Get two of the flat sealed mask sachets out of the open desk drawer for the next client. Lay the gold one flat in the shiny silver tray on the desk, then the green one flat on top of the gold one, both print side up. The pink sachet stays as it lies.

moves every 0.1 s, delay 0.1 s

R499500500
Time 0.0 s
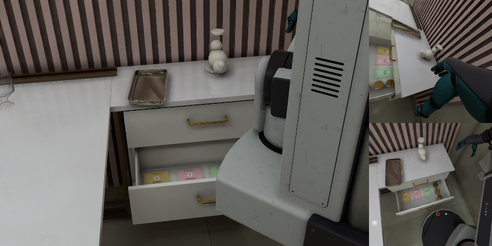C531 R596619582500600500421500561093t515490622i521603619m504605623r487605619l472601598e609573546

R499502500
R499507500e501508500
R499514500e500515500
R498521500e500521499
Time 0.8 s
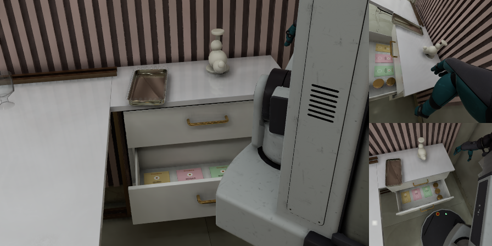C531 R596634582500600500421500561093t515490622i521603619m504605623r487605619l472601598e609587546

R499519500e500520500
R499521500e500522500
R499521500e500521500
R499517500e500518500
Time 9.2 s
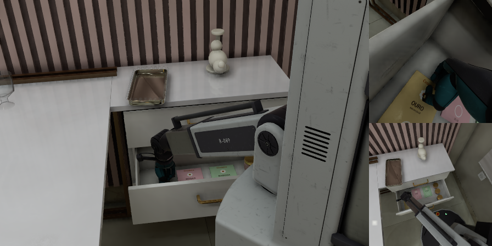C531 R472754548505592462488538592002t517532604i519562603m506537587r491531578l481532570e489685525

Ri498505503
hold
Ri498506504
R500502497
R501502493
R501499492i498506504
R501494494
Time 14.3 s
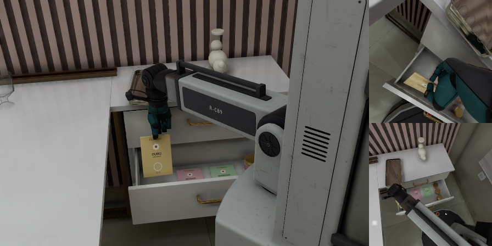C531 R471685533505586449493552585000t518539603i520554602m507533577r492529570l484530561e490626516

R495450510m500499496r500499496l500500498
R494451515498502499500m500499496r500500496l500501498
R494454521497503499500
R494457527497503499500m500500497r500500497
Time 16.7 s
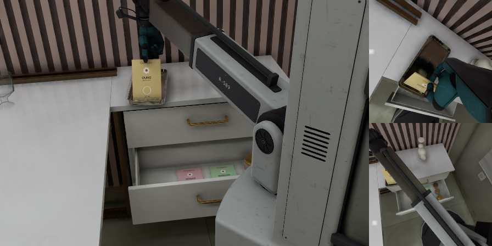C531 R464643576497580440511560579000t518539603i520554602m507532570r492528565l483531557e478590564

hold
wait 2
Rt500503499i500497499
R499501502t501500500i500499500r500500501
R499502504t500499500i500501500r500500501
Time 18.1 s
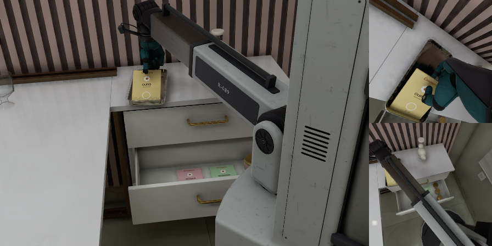C531 R463659585496589454510546588008t517527604i518568605m507533578r492529570l482531562e479605562

R500522505504500500500m500502507r500501503l500501504
R500517506m500501503r500501503l500501502
R499511508m499502503r500501503l500501502
R499505513r500501503l500501502
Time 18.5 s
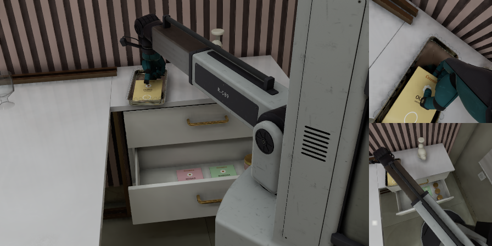C531 R463667588496591458510542590014t517524604i517571605m507535585r492531575l482532567e479612563

R499500517m500501502l500500503
R500490516
R500481512
R500479508
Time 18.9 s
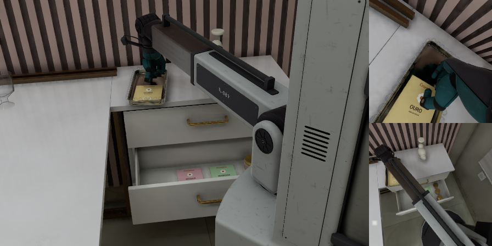C531 R463665594496591458510542590015t518524604i517571605m506536587r492532578l482532570e479609569

R500480505
R500487502
hold
R499499500
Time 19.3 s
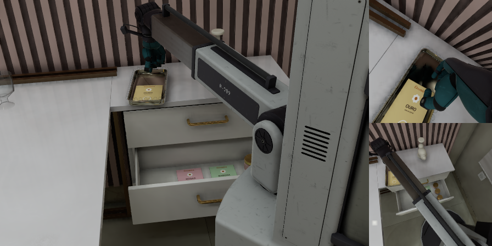C531 R463658596496591458510542590015t518524604i517571605m507536587r492532578l482532570e479604570

hold
hold
hold
R506496492499496501500t499497501i499504500
R514491481498492501500t499494502i499507500
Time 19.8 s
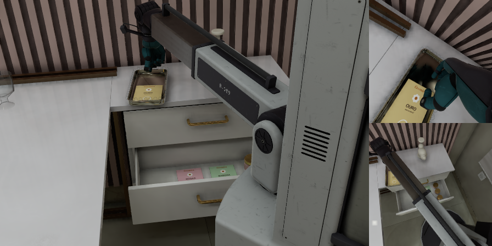C531 R463658596496591458509542590015t517524604i517571605m507536587r492532578l482532570e480603569

R523491470497491501500t498490504i498510504
R528494463496492501500t498491506i498509507
R529496459496493500500
R530498458496493500500t499497503
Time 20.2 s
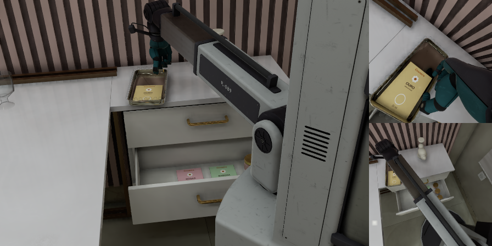C531 R474654581500589454497546589031t515513610i515583610m507536587r492532578l482532570e491601556

R530502458495494499500t500498501
R530506458494495499500
R528511459493496499500
R528516459493496499500
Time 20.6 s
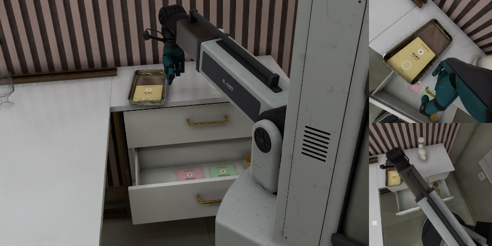C531 R487656561504585448489552585034t515511611i515584612m507536587r492532578l482532570e504603541

R527521463493496498500
R525527466493497498500
R524534470493498498500
R522539476493498498500
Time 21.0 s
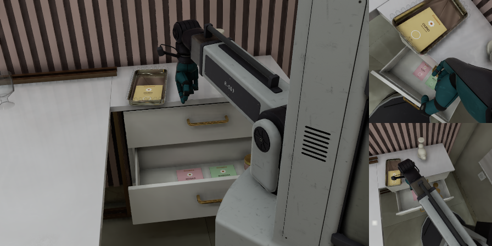C531 R498666544508580440486560578034t515511611i515584612m507536587r492532578l482532570e513613530

R520544482493498498500
R518547486495499498500
R518548491497500498500
R517549496
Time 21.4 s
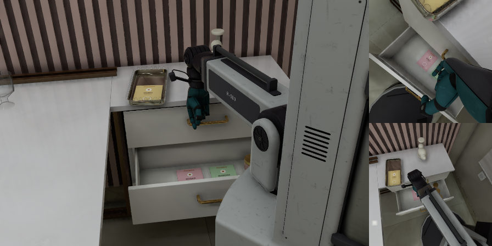C531 R507686536511574433486568572034t515511611i515584612m507536587r492532578l482532570e519630527

R516549501501501499500
R517549504503501500500
R518547508507501501500
R518547511509501501500
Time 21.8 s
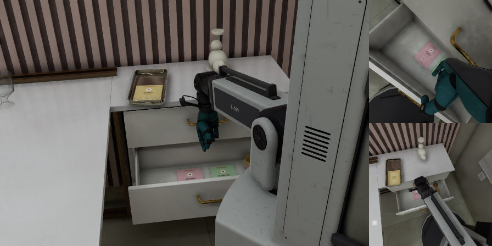C531 R515708536511575434487567573034t515511611i515584612m507536587r492532578l482532570e526648526

R518545515512502502500
R518543519514502502500
R518540523515501502500
R518539527517501502500
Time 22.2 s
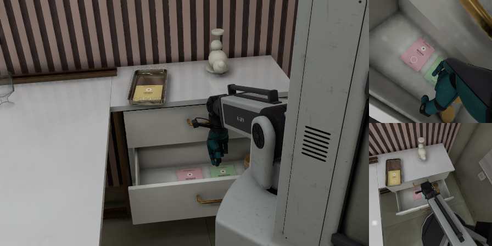C531 R523728543507585448487553584034t515511611i515584612m507536587r492532578l482532570e534663525

R516535531518502502500
R513530533518502502500
R510523529516501502500
R506515522514500502500
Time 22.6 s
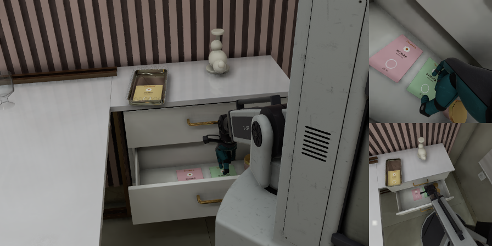C531 R530743557504595470488530595034t515511611i515584612m507536587r492532578l482532570e540676526

R503507513509500501500
R500502505504500500500
hold
hold
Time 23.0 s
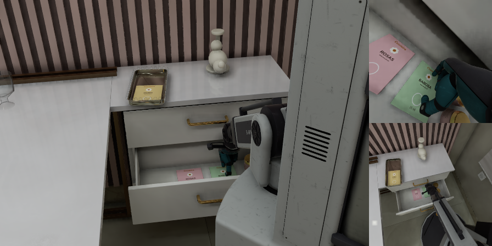C531 R531746562502598481487519597034t515511611i515584612m507536587r492532578l482532570e541678525

R500500501
hold
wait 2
R497506501
R496512502
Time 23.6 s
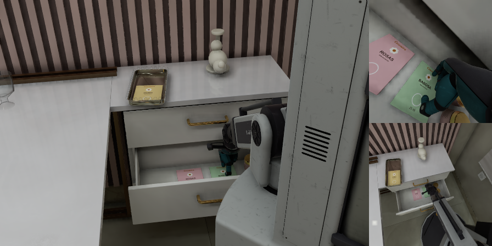C531 R531747562502598481487519597034t515511611i515584612m507536587r492532578l482532570e541679525

R498511498
R500507492499500500500
R502503484497500499500
R503502477495500499500
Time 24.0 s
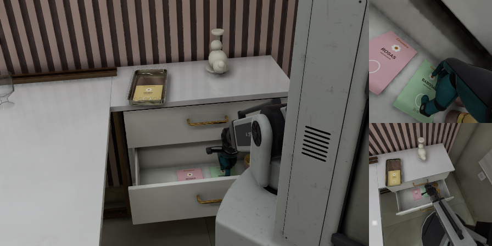C531 R531750559503598480487521597034t515511611i514585612m507536587r492532578l482532570e540681523

R503502477495500499500i501499501
R503502480496500499500
R502502488
R501502495497500500500
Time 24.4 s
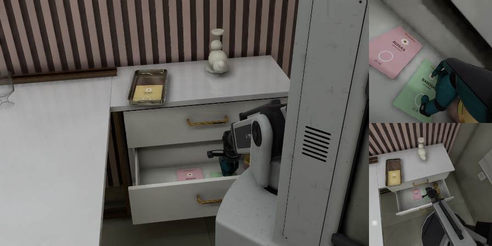C531 R532750551503597476488524596034t515511611i515584612m507536587r492532578l482532570e541680517

hold
Ri500500501
R500502499t500502498i500498498
R500496499t501506495i501495493
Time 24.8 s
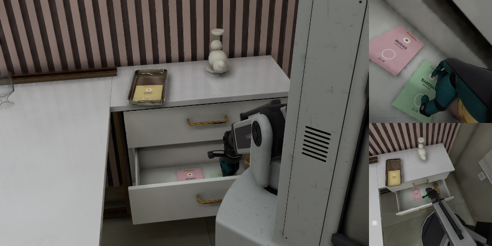C531 R532750551503597475487525596034t515511611i515584612m507536587r492532578l482532570e541680518

R500490501t501509494i501492493
R499488505t502510495i502490496
R499491508t501510497i501490499
R499497510t501511498i501490499
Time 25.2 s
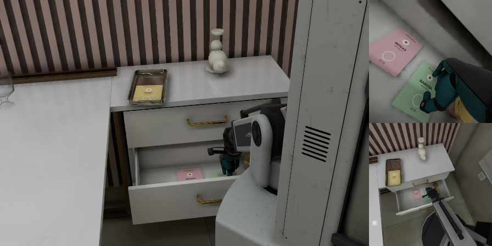C531 R532746552503597474488526596019t517521605i517574606m507536587r492532578l482532570e541676519

R498501513t501509499i501494499
R498504513i501495499
R498504512t499496500i500498499m500500499
R498504512t500498499i501495498m500499497r500499497l501500498
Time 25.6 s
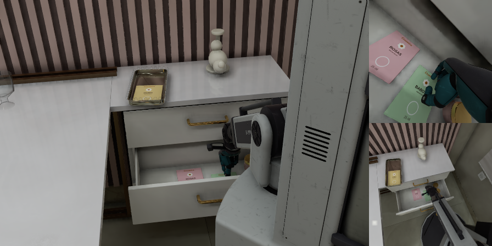C531 R531746557503596474488526596005t518531604i518566605m507536587r492532578l482532570e541677524

R499504512499500500500t500498500i500498500m499500500r499500500l500500501
R499504512t500503500m500500501
R498504512t500501501r500500501
R498504511t500502499i500497499m500500499r500500499l501500500
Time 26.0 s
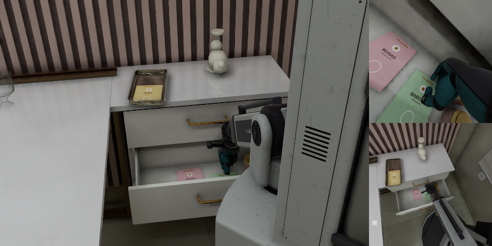C531 R531748562503596473487527595005t517529604i518563605m506536586r491531578l481532570e540679530

R498503510t500501500i500500501m500501500r500500499l501500500
R499502507i500499500
Rt500501500i500502500
Rt500501500i500501500m500500501
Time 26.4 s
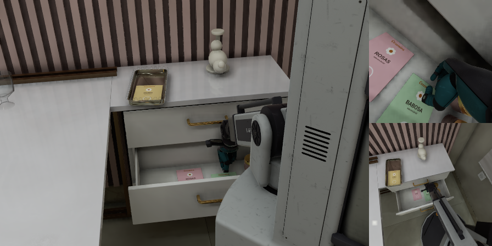C531 R531749566503596473487527595003t517531604i518563605m506537586r491531578l482532570e540680533

hold
hold
R499506501
R499512501499500499500
R499514499
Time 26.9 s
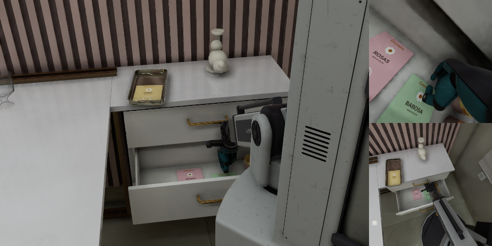C531 R531752566504596472488528595003t517532604i518564605m506537587r491531578l482532570e540683533

R499512494498500500500
R501507486496500500500
R503502480494500499500
R504501477494500498500
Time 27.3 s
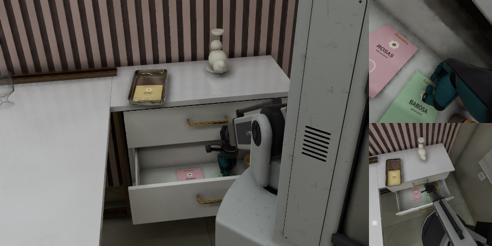C531 R531754561504594467488533594002t517532604i519562603m506536587r491532578l482532570e540684531

R503501479494500499500i499502502
R503501483495500499500i499503502
R502500489497500499500
R501496493i499503502
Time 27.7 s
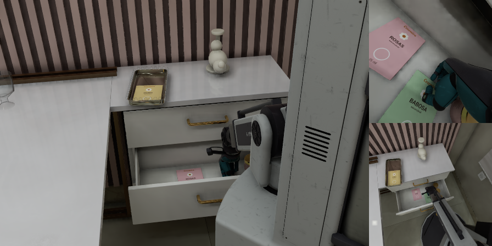C531 R532754554505592462488538592003t517532604i518565604m506536587r491532578l482532570e540683528

R501490496498500500500i499501502
R501482497496500499500i500498501
R501474496493500499500i500495500
R501469492492500499500i501493498
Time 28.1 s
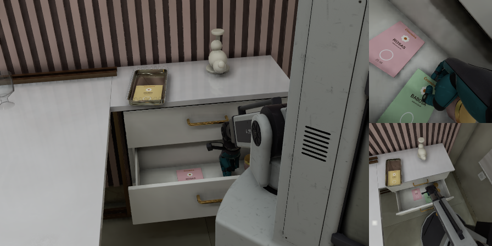C531 R532746552505590457488543589006t517532604i517570608m506536587r491532578l482532570e540676529

R502467488491500498500i501491497
R503468484489500498500i501490496
R503470480487500498500i502489496
R503474476484499497500i501490497
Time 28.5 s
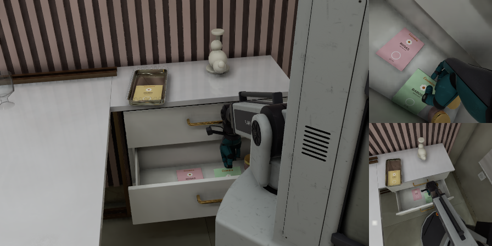C531 R533731547507583445490556582003t517532604i518564603m506536587r491532578l482532570e540663530

R503478474481499497500i501494500
R503482474480500497500
R503484474480500497500i499502503
R503487475481499497500i499504503
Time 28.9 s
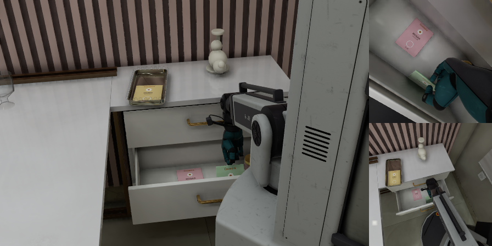C531 R535721535509565424492576564000t517532604i519556602m506536587r491532578l482532570e540659533

R503491478484499497500i498506503
R503496484487500498500i498507503
R501500492492500499500i498507503
R499505503502500500500i499503500
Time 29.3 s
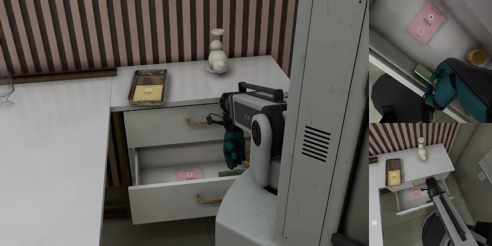C531 R536719527511550414493587549003t517532604i518563605m506536587r491532578l482532570e540660535

R497509513512500502500i500500499
R496511520517500503500
R496513523518500502500
R497513521515500502500
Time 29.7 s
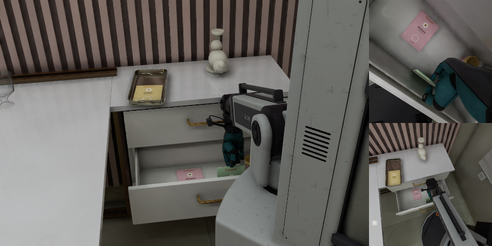C531 R535724535510567427491574567003t517532604i518563605m506536587r491532578l482532570e540660532

R497511517512500502500
R498507510
R499502503503500500500
hold
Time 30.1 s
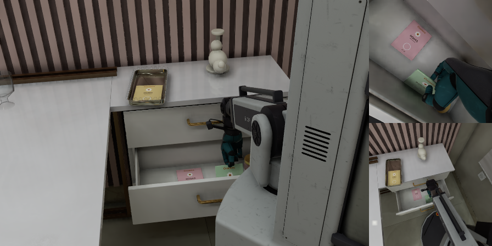C531 R534728540509575435490566575003t517532604i518563605m506536587r491532578l482532570e540662531

hold
R500501500t500502500i500499500
R500502500501500500500t500505500i501496499
Ri501496499
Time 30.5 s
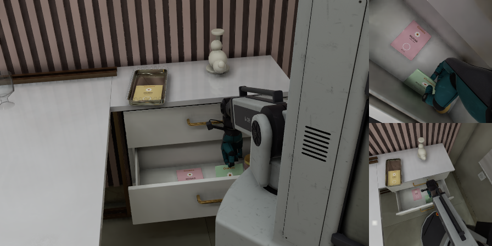C531 R534728540509576436490565575000t517535604i519561604m506536587r491532578l482532570e540662530

R499500500501500500500i500496499
Rt500502500i500496499
R500500500501500500500i500496499
R500500500502500500500t500502500i500496499
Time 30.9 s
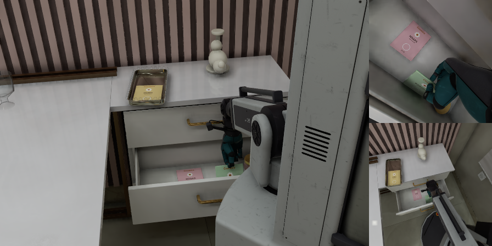C531 R534728540509577437490564576000t517537604i519557603m506536587r491532578l482532570e540662529

R500499500502501501500t500503500i500496499
R504492502501502502500t500501500i500500501
R511484505500502503500t500501498i500498499m500500499
R521475509500503504500t501503496i501496497m500498496r500499496l501500497
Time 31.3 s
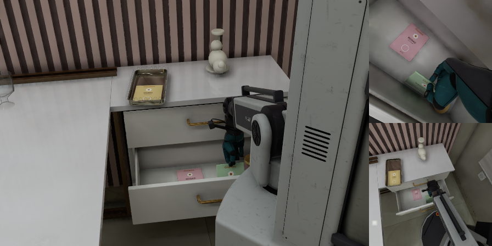C531 R536724541505578438490562578000t517538604i519556604m506536587r491532578l482532570e544658528

R528468513500503504500t501505496i501494496l502499496
R525460512498502503500i501495497m500498496r500499496
R516455509497501502500t501506498i501495498m500498496r500499496l502500496
R505451506496501500500m500498496r500499496l501499496
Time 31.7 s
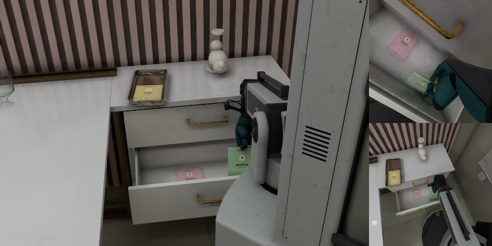C531 R546707545498578437489563577000t518539603i520554602m507534582r491530574l483531565e554645532

R494450502495500499500i501495497m500499496r500499496l501499496
R483451499495500499500t501506497m500499496r500499496l501499496
R476454497495500499500m500499496r500499496l501500497
R470457496496500499500m500499496r500499496
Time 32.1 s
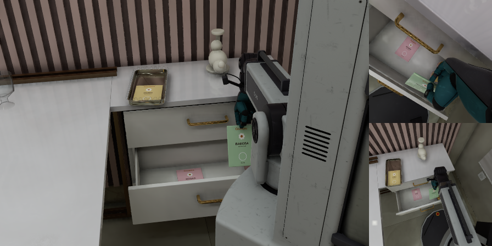C531 R539683545499573432491568573000t518539604i520554603m507532576r492529569l484530560e549628534

R466460496497501499500m500499496r500499496l500501498
R463463499497502499500
R460465503497502499500m500500497r500500496l500501498
R458467508498501499500
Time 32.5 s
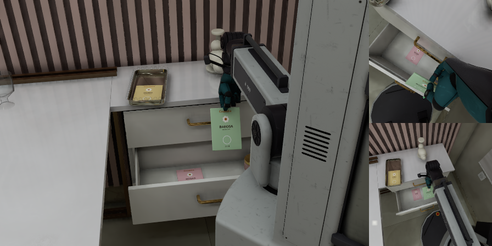C531 R523667546499572430493570571000t518539604i520554603m507532573r492528566l483531557e536615536

R457469512499501499500
R458471515500502499500m500501498r500501497
R458472517500502499500
R458473519501502499500
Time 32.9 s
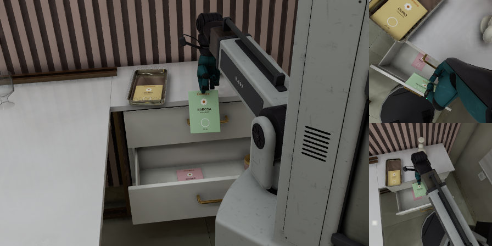C531 R507655552499572430496570572000t518539604i520554603m507533571r492529564l483531556e520604544

R458474519501502500500
R458475519501502500500
R458476520501502499500
R457477520502503499500
